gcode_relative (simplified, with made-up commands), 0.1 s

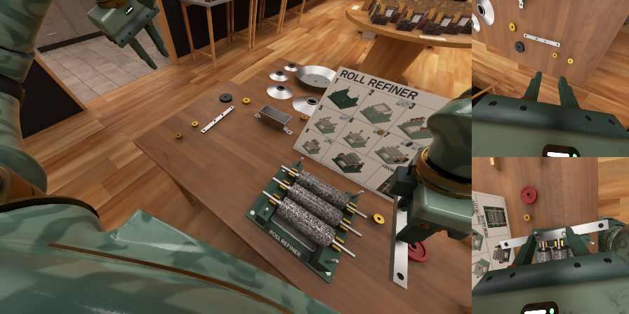R 338 -223 1027, -5 -34 -94, -99 15 0, 59. L 463 378 1144, 36 0 -93, -90 26 -34, 34. Base. Camera 150 29 1320, 53 23 -82, 40 -92 0

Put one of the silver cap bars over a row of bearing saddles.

T1 G91 G1 X-1.0 Y15.3 Z-11.5 A0.1 B0.0 C-1.9 S49.3
